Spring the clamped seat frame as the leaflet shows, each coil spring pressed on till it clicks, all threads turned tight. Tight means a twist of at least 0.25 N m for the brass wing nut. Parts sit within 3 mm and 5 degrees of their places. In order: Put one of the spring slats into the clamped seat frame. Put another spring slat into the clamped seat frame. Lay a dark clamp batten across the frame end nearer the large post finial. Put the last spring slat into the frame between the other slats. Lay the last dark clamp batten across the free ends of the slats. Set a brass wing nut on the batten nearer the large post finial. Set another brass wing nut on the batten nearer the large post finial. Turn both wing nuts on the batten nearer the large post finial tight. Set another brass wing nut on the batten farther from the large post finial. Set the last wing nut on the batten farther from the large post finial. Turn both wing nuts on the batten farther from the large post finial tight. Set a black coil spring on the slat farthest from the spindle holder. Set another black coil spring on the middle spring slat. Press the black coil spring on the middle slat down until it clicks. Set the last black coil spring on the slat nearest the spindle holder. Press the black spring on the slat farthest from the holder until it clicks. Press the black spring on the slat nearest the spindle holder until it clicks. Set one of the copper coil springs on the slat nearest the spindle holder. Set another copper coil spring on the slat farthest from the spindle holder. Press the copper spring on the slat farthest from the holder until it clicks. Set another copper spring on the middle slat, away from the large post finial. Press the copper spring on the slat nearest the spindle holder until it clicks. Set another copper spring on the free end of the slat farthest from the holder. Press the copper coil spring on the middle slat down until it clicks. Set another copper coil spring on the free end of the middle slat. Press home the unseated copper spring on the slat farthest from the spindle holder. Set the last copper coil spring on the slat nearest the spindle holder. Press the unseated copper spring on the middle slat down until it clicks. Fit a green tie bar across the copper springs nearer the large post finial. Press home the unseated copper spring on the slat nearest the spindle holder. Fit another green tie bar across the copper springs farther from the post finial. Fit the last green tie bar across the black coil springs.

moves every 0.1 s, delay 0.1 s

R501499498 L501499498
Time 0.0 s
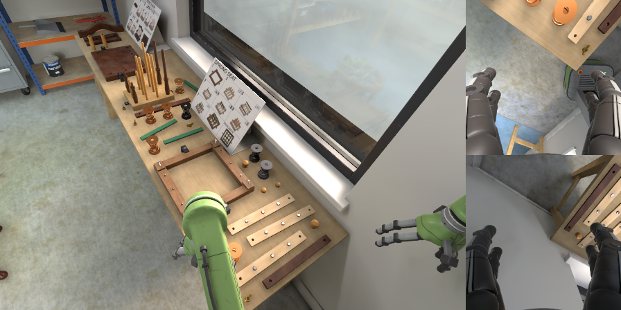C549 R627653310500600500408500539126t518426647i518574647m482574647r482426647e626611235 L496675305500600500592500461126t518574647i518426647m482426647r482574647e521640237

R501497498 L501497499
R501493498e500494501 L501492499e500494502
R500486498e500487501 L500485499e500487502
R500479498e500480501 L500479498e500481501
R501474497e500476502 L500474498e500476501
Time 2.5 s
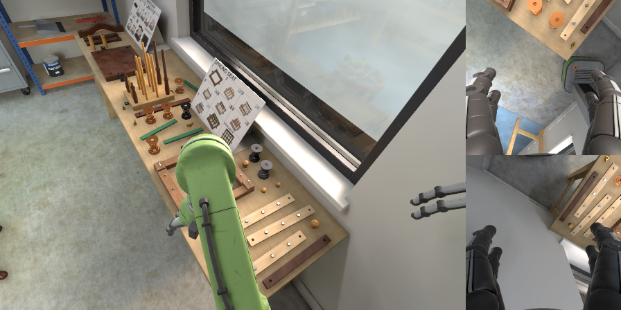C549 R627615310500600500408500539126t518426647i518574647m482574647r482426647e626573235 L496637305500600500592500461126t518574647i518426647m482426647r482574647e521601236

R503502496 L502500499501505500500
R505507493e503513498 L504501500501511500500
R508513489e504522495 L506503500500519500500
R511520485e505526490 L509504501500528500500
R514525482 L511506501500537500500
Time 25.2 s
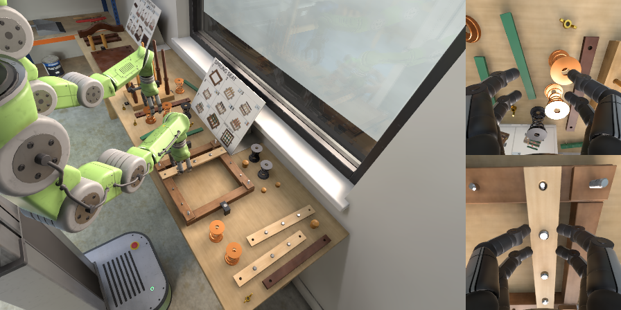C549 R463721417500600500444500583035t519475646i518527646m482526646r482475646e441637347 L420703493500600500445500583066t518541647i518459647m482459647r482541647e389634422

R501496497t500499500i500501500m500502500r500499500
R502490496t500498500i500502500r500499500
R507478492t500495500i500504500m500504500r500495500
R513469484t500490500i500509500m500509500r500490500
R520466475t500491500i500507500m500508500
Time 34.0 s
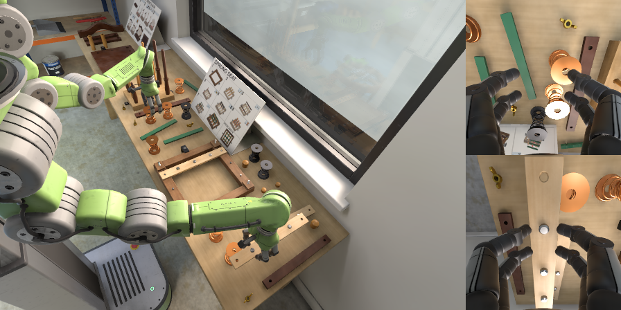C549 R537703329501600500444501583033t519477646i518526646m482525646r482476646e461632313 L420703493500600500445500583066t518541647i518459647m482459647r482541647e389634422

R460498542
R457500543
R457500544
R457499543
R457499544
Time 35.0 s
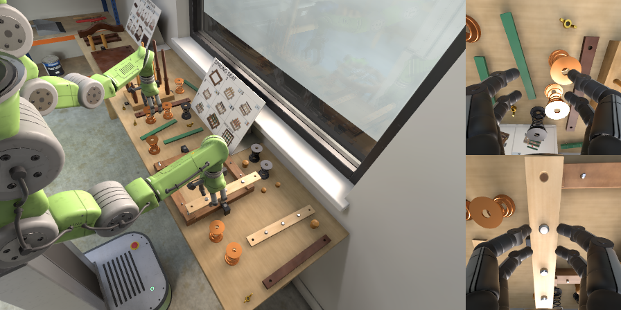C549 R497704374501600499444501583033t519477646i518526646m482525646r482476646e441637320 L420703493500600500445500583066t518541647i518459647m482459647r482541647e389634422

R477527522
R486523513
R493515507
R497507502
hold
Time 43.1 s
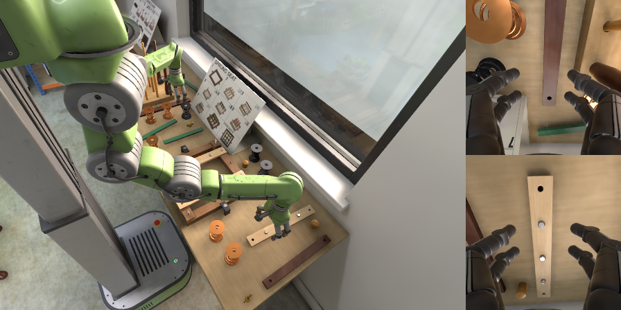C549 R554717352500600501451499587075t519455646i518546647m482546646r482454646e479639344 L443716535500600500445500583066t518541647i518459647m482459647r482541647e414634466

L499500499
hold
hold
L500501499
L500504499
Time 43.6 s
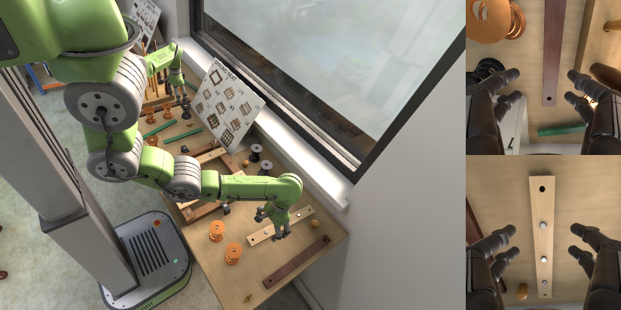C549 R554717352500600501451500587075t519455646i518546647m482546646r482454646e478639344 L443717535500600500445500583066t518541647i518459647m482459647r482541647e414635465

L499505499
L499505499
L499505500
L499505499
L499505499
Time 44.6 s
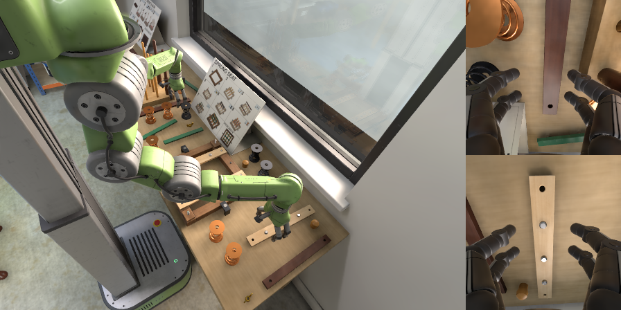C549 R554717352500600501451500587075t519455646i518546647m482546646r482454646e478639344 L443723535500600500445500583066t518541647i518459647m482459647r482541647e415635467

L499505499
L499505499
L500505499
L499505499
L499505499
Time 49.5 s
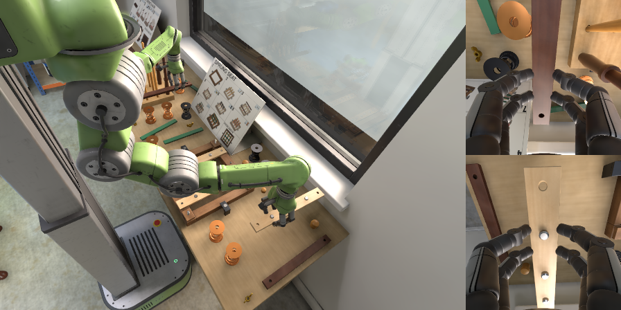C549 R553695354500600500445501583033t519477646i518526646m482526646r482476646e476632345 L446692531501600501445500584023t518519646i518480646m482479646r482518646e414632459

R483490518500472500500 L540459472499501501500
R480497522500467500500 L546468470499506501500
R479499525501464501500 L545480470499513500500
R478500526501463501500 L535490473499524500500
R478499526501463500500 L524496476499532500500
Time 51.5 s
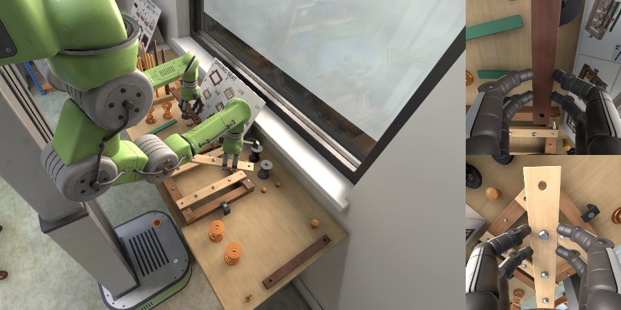C549 R514693406500600499493499400033t519477646i518526646m482526646r482476646e461628351 L467703488500600500583500555023t518519646i518480646m482479646r482518646e411636436

R479538524501466500500
R482540520501471500500
R486536515501476501500
R490526510501484501500
R494517505501491500500
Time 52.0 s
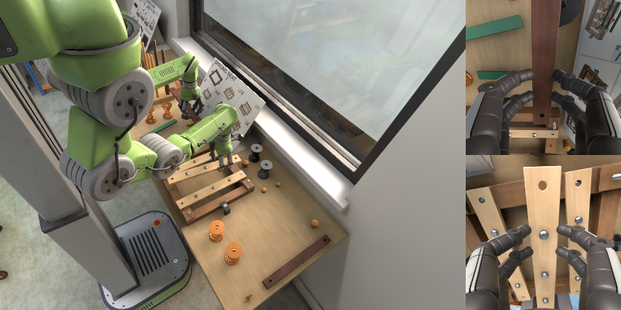C549 R505711418500600499548499412033t519477646i518526646m482526646r482476646e462632356 L467703488501600500583500555023t518519646i518480646m482479646r482518646e410636436

R497507502502496500500
hold
hold
hold
R499500499
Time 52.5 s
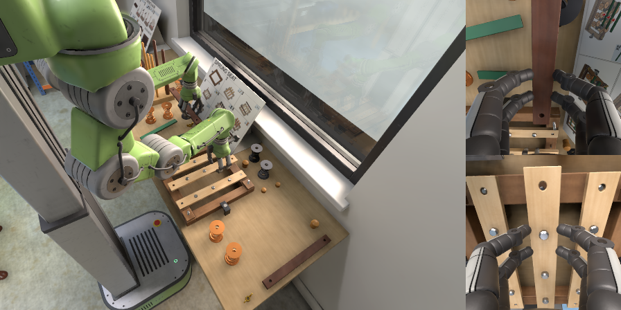C549 R503715420500600500555500417033t519477646i518526646m482526646r482476646e462634357 L467703488501600500583500555023t518519646i518480646m482479646r482518646e410636436

R498501498499500501500
R496503498
R497503498499500501500
R498504498
R499504499
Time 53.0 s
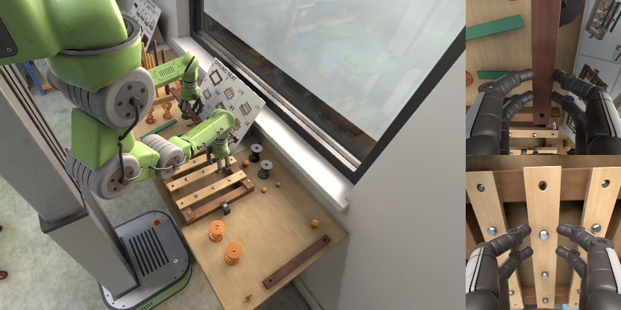C549 R502717420499600499555500417033t519477646i518526646m482526646r482476646e462634357 L467703488501600500583500555023t518519646i518480646m482479646r482518646e410636436

R499505499
R500505499
R500505499
R500505499
R499505499
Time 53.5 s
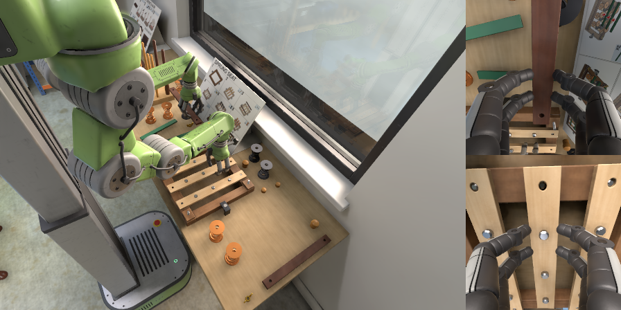C549 R502720420499600499555500417033t519477646i518526646m482526646r482476646e463635358 L467703488501600500583500555023t518519646i518480646m482479646r482518646e410636436

R499504499i500462483
hold
hold
hold
R499502499500500499500t500519493i500472490m500471489r500528489
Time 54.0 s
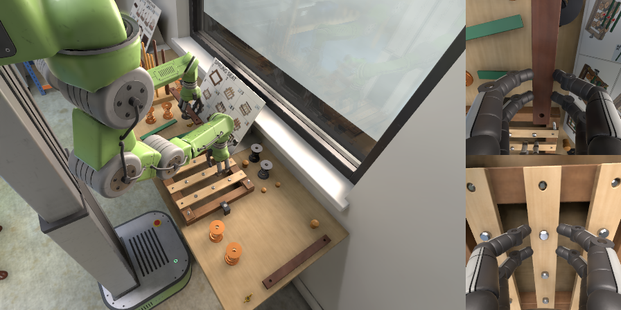C549 R502721420499600499555500417033t519477646i518526646m482526646r482477646e463635358 L467703488501600500583500555023t518519646i518480646m482479646r482518646e411636436

R499503499t500506498i500491498m500491498r500509498 L500499498
R499502499501500499500t500499500i500501500m500501500r500499500 L503499495501500501500
R500501498t500499500i500501500m500501500r500499500 L507500491
R502496498500501500500t500498500i500501500m500501500r500498500 L514500484
R505490497500504500500t500498500i500501500m500501500r500498500 L521499476
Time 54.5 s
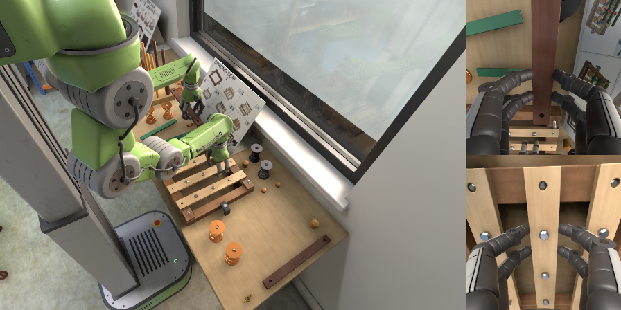C549 R502721420500600500555500416038t519474646i518528646m482528646r482474646e462635358 L470703485500600500583500555023t518519646i518480646m482479646r482518646e411636435

R512478494500509500500t500494500i500506500m500506500r500493500 L529498466
R518471490500515500500t500487500i500512500m500511500r500487500 L535498458
R527470486500522500500t500487500m500511500r500487500 L538499453
R534476481499529500500 L540499451
R538486477499533500500 L541500452
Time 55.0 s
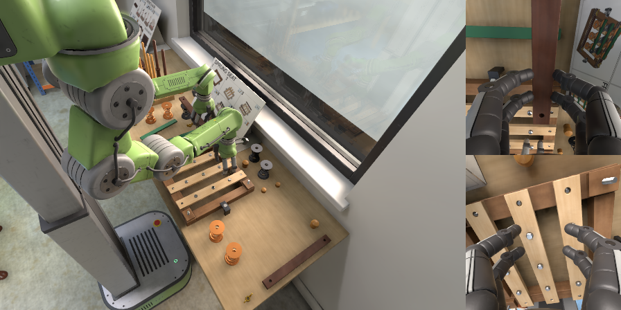C549 R511709415500600500532500405061t519461646i518538646m482538646r482462646e463633356 L485703466499600501583500555023t518519646i518480646m482479646r482518646e415637433

R540493472500535500500 L542500452499500499500
R537499467500536500500t500500501i500501501 L541500452
R535499465499536499500 L541499451
R531499462499536499500 L540498451
R528499460500536499500 L540498452
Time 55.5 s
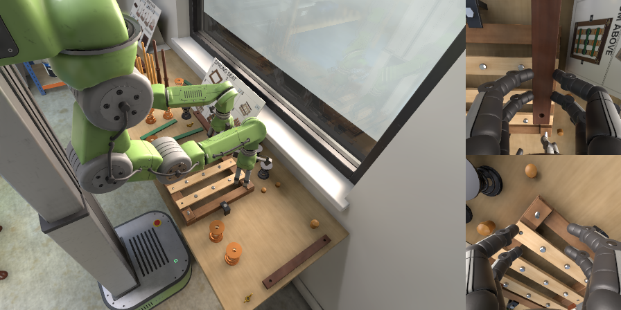C549 R532707397500600500464500407065t519459647i518541647m482540646r482459646e469633353 L508703438499600501583500555023t518519646i518480646m482479646r482518646e432635428

R525500457500536500500 L539499453
R523499457499535500500 L537502456
R522498457499535499500 L532509463
R520499456499536499500e506498492 L526515471
R518500455499536500500 L516516480e522490492
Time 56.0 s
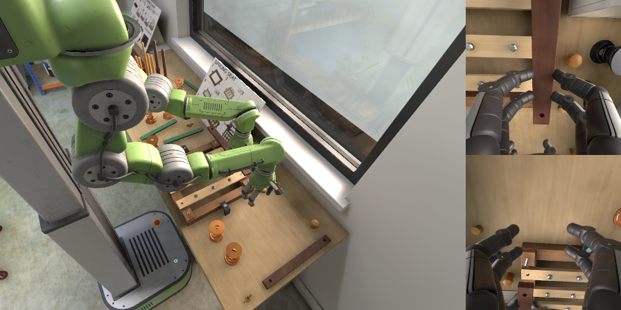C549 R544707374500600500415500448065t519459647i518541647m482540646r482459646e471634348 L525707417499600501583501555023t518519646i518480646m482479646r482518646e450630421

R517499454499536500500 L509512488
R515498454499536499500 L503506495
R515498454499535499500
R515499453499535500500 L499499501
R517499454499536500500
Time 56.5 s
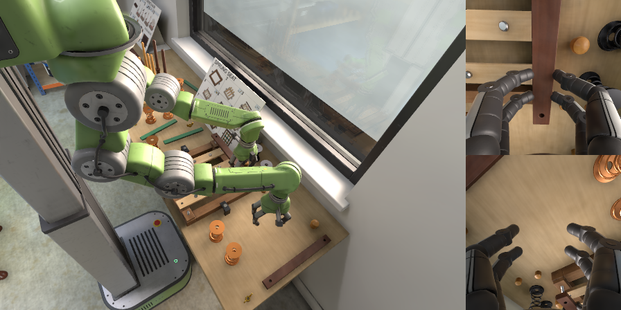C549 R552707350500600500400500509065t519459647i518541647m482540646r482459646e475634343 L528710413500600500583500555023t518519646i518480646m482479646r482518646e453628419

R517499454499536500500
R518500455499536499500
R518502456499535499500
R518507459499533499500
R516515465499528500500
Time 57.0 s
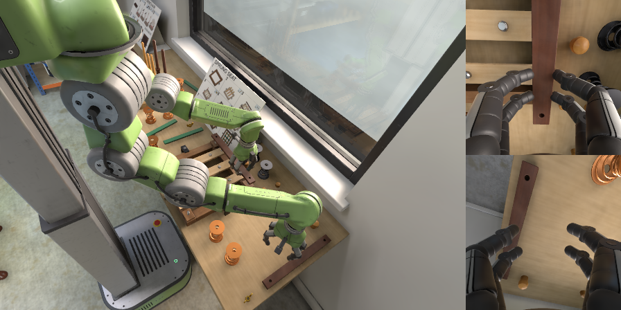C549 R560708328500600500422500562065t519459647i518541647m482540646r482459646e482634338 L528710413500600500583500555023t518519646i518480646m482479646r482518646e453628419

R514522473500523500500
R510521482500515499500
R506514490499509499500
R502506496499504499500
R499501500
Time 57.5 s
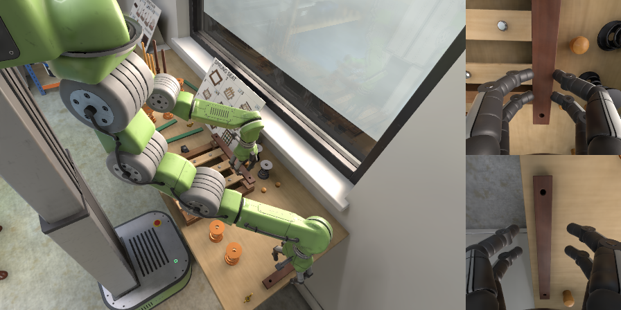C549 R566717317499600500445500583065t519459647i518541647m482540646r482459646e492635333 L528711413500600500583500555023t518519646i518480646m482479646r482518646e453628419

R498499501
hold
hold
hold
hold
R498498501
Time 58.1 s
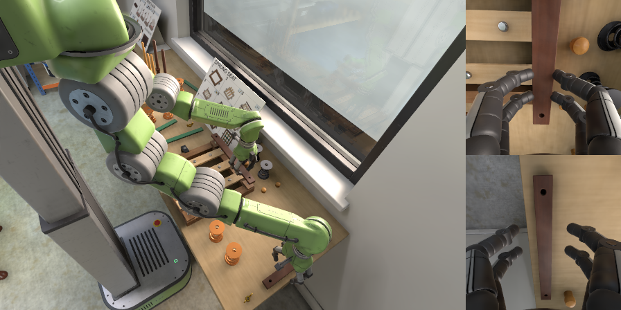C549 R566717317500600500445500583065t519459647i518541647m482540646r482459646e492635333 L528710413500600500583500555023t518519646i518480646m482479646r482518646e453628419

L498499501
hold
hold
hold
L500499500
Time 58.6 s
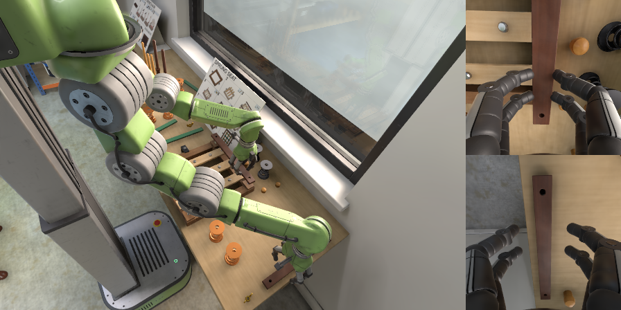C549 R565717317500600500445500583065t519459647i518541647m482540646r482459646e492635333 L528711414500600500583500555023t518519646i518480646m482479646r482518646e453628419

L501500500501499501500t500473487r500463478
L501501500502499501500
L499502500
L498503500
L498504500
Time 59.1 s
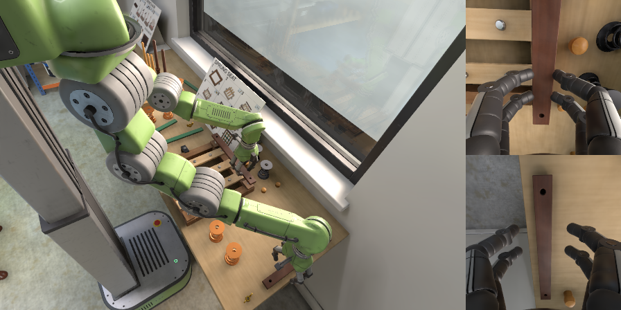C549 R566717317500600500445500583065t519459647i518541647m482540646r482459646e492635333 L529711414499600502583500556023t519519646i518480646m482479646r482518646e455627419

L498505500
L499505500
L499505500
L498507500
L499499500
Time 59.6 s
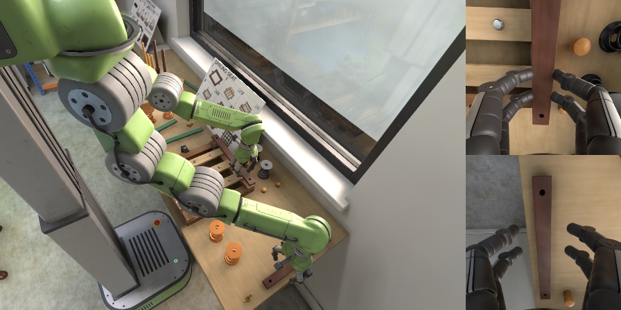C549 R565717318500600500445500583065t519459647i518541647m482540646r482459646e492635333 L529713414499600502583500556023t519519646i518479646m482479646r482518645e456626419

L499499500
hold
hold
hold
hold
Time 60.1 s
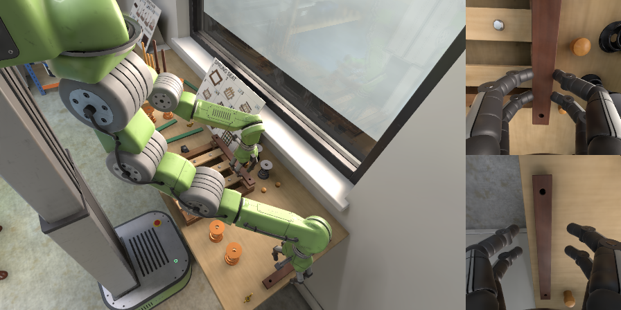C549 R565717317500600500445500583065t519459647i518541647m482540646r482459646e492635333 L529713414499600502583500556023t519519646i518480646m482479646r482518645e456627419

hold
L499500500500499500500
L499501500500498500500
L499503500
L499506500
L499508500i500539479r500464480
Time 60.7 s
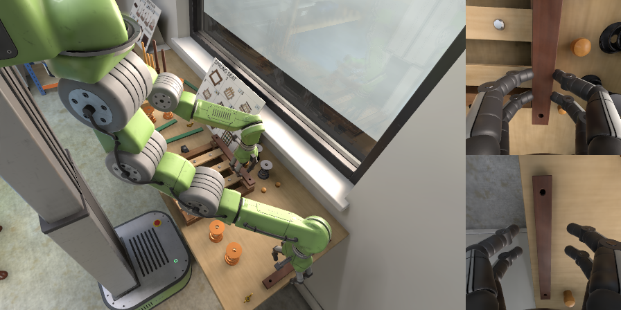C549 R565717317500600500445500583065t519459647i518541647m482540646r482459646e492635333 L529713414499600502582500557023t518519646i518480646m482479646r482518645e457626419

L500500500500500500500
L499499500t500472486
hold
hold
hold
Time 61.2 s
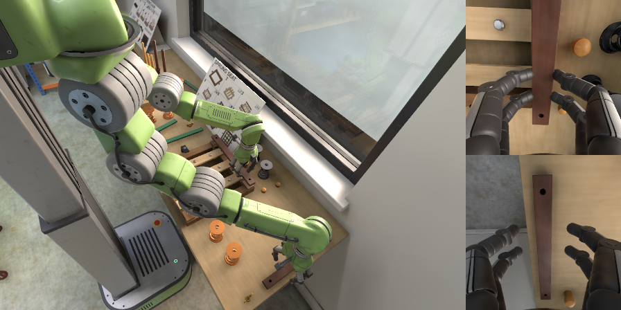C549 R566717317500600500445500583065t519459647i518541647m482540646r482459646e492635333 L529713414498600501582501557023t519519646i518479646m482479646r482518645e456627419

hold
hold
L499498500499499499500
L499496500499499498500
L499494500499499498500
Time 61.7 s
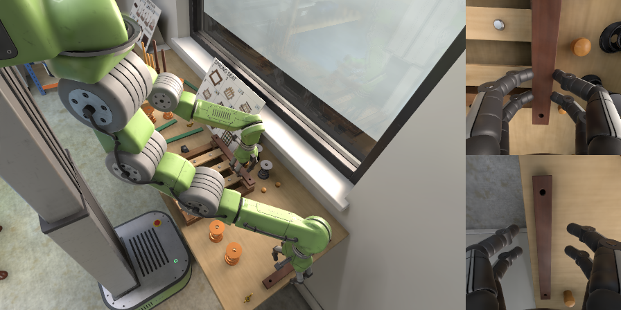C549 R565717317500600500445500583065t519459647i518541647m482540646r482459646e492635333 L529713414499600501582500557023t519519646i518479646m482479646r482518645e455627419

L499493501
L498494501
L498494500
hold
hold
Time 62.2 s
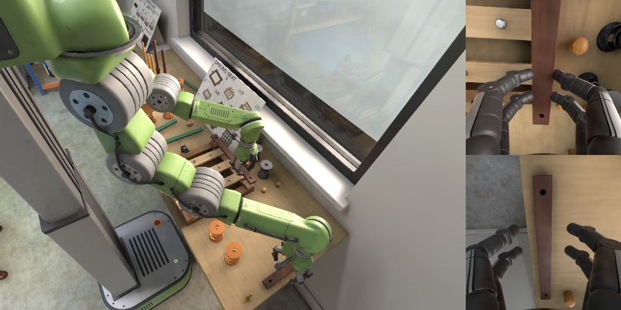C549 R565717317500600500445500583065t519459647i518541647m482540646r482459646e492635333 L529710414501600500582499557023t519519646i518479646m482479646r482518645e454628419

hold
hold
hold
L497499501
hold
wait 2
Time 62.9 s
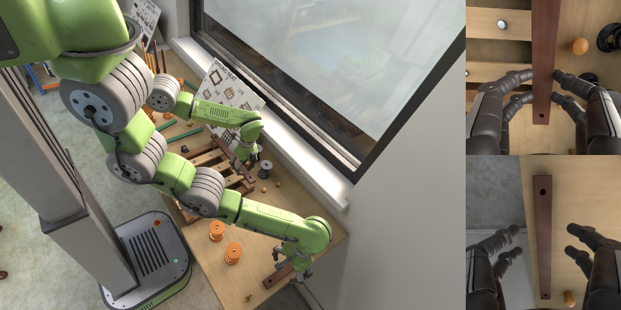C549 R565717317500600500445500583065t519459647i518541647m482540646r482459646e492635333 L528711414501600500582499557023t519519646i518479646m482479646r482518645e453628420

hold
L499499501501500502500
L498500502502501503500
L498501502
L498503501
L498504500
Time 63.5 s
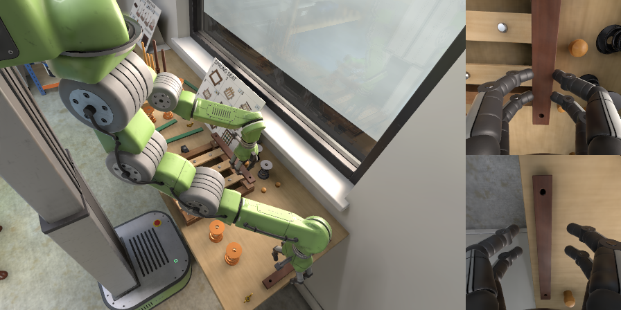C549 R566717317500600500445500583065t519459647i518541647m482540646r482459646e492635333 L528711414498600502582501557023t519519646i518479646m482479646r482518645e455627419

L498504500
L499504500
L499505500
L498505501
L498507501
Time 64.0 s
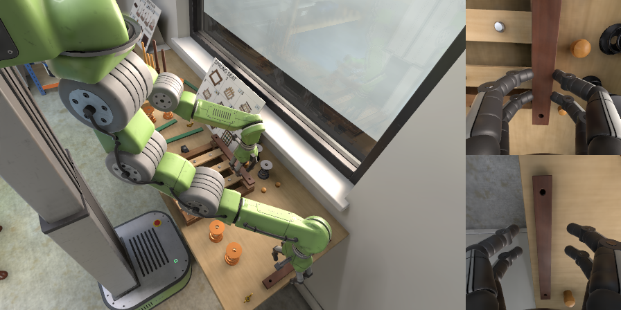C549 R565717317500600500445500583065t519459647i518541647m482540646r482459646e492635333 L528714414498600502583501556023t518519646i518479646m482479646r482518645e457626419

L499506501
L499506502
L498506502
L498506502
L498506502
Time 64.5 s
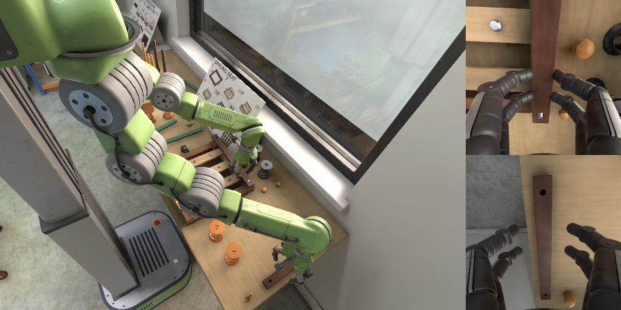C549 R565717317500600500445500583065t519459647i518541647m482540646r482459646e492635333 L528716414497600502583501556023t518518646i518479646m482478646r482518645e458626419

L499499501500500500500
hold
hold
hold
L498499502
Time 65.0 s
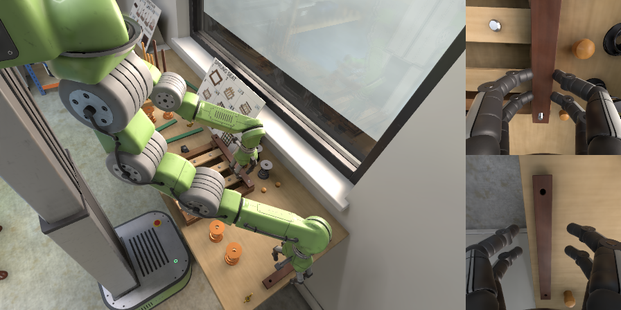C549 R566717317500600500445500583065t519459647i518541647m482540646r482459646e492635333 L529717414497600503583501556023t518518646i518479646m482479646r482518646e458626418

hold
L498500502499499499500
L498497502498499497500
L498493503496499496500
L498490503496500496500t500473487i500539479r500463478
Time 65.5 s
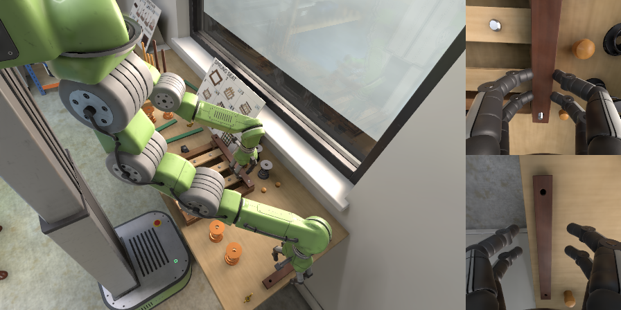C549 R566717317500600500445500583065t519459647i518541647m482540646r482459646e492635333 L528717414498600502583500556023t518518646i518479646m482479646r482518646e457627419

L498489502
L498489502
L498489502
L498492501
hold
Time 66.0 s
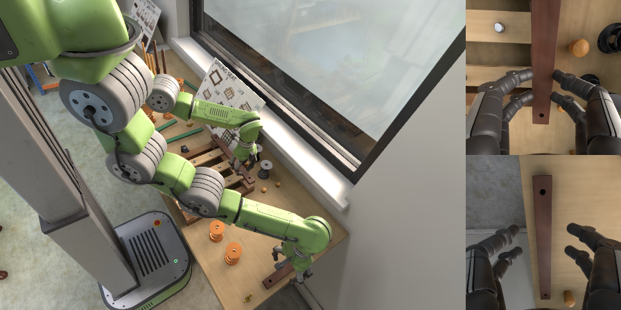C549 R565717318500600500445500583065t519459647i518541647m482540646r482459646e492635333 L528712415501600499583500556023t518518646i518479646m482479646r482518645e453629420

hold
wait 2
L499499500
hold
L499499499
hold
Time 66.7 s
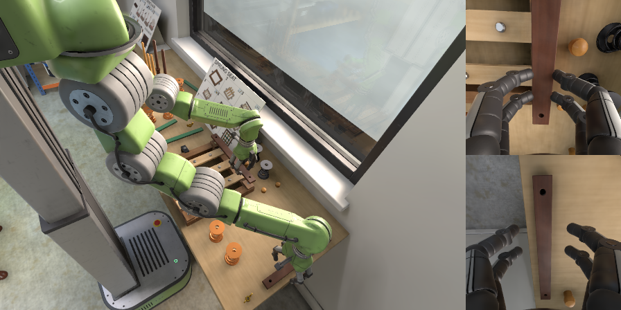C549 R565717317500600500445500583065t519459647i518541647m482540646r482459646e492635333 L528711414501600499583500556023t518518646i518479646m482479646r482518645e453629420

hold
hold
L499499500
L500499498502499501500
L502499496503499503500
L502499497
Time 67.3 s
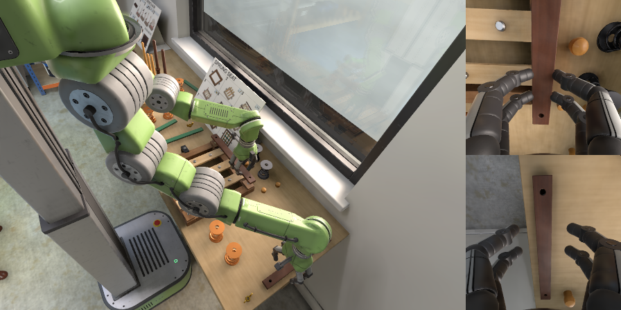C549 R565717317500600500445500583065t519459647i518541647m482540646r482459646e492635333 L529711414500600500582500557023t518518646i518479646m482479646r482518645e455627419

L500501499
L498503500
L497504500
L498505501
L498505501
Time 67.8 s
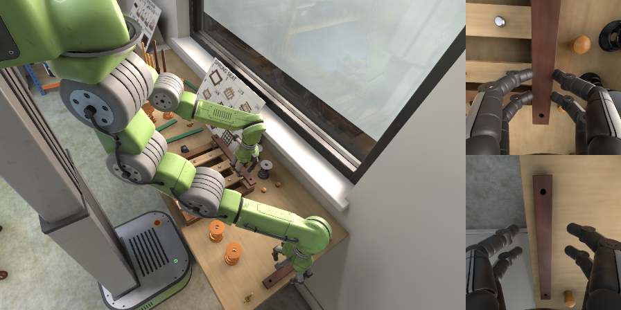C549 R565717317500600500445500583065t519459647i518541647m482540646r482459646e492635333 L529713413499600501582500557023t518518646i518479646m482479646r482518645e456626419

L498507501
L498509500
L499499500
Lr500464480
L499500501
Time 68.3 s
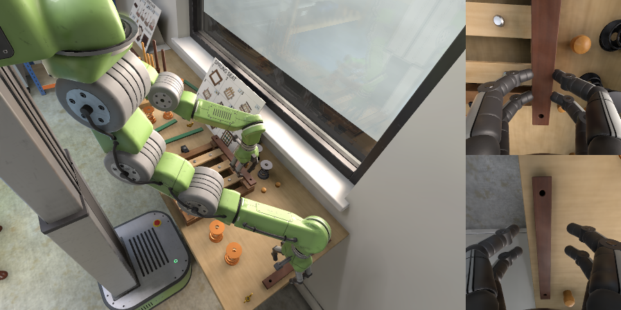C549 R565717317500600500445500583065t519459647i518541647m482540646r482459646e492635333 L529713413499600501582500557023t519518646i518479646m482479646r482518645e457626419

hold
hold
hold
L497501500
L497503500
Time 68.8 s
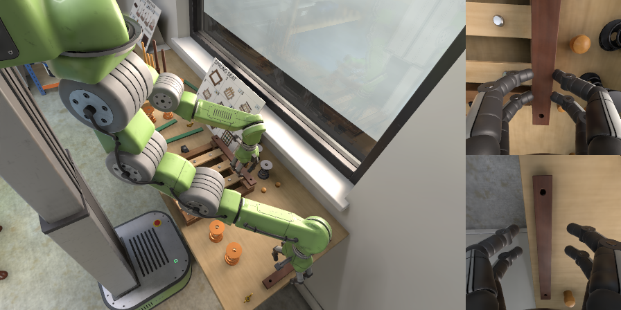C549 R565717317500600500445500583065t519459647i518541647m482540646r482459646e492635333 L529713413499600501582500557023t518519646i518479646m482479646r482518645e457626419

L496505501501501501500
L496507501
L496509501501500501500
L499499500500500500500
hold
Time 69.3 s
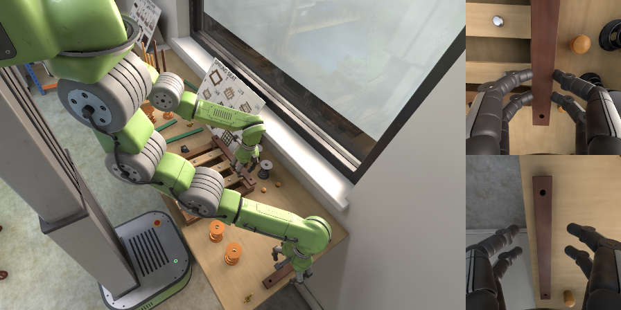C549 R565717317500600500445500583065t519459647i518541647m482540646r482459646e492635333 L530713413499600502582500557023t519518646i518479646m482479646r482518645e457626419

hold
hold
hold
hold
L498498501500500499500
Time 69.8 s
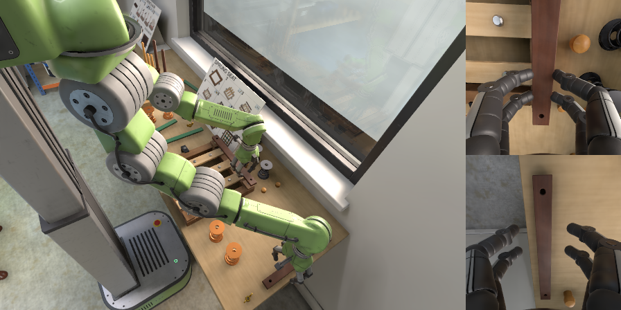C549 R565717317500600500445500583065t519459647i518541647m482540646r482459646e492635333 L530713413499600501582500557023t519519646i518479646m482479646r482518645e457626419

L498496501499500498500
L498494501
L499494500
L499494500
L499495500
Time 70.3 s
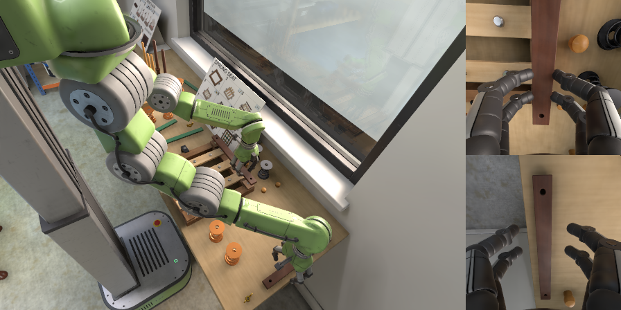C549 R565717317500600500445500583065t519459647i518541647m482540646r482459646e492635333 L530711413500600500582500557023t519519646i518479646m482479646r482518645e455627419

L498496500
hold
hold
hold
hold
L498501500501500502500
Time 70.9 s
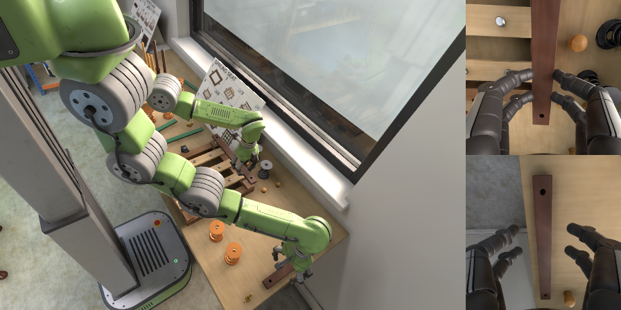C549 R565717317500600500445500583065t519459647i518541647m482540646r482459646e492635333 L530710413500600500582500557023t519519646i518479646m482479646r482518645e455627419

L498502500502500503500
L498503500
L498503500
L498503500
L499503500
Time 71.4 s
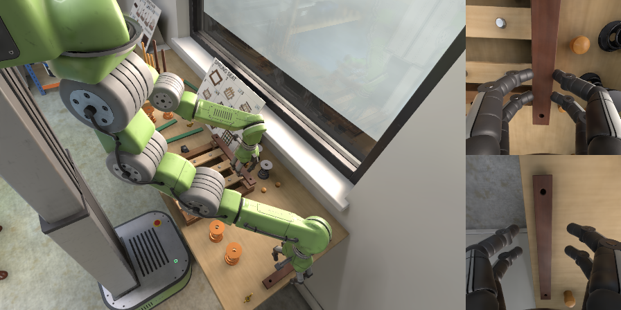C549 R566717317500600500445500583065t519459647i518541647m482540646r482459646e492635333 L529712413498600502582501557023t519519646i518479646m482479646r482518645e457626418

L498505501
L498505501
L497507501
L499499500500500500500
L498499501
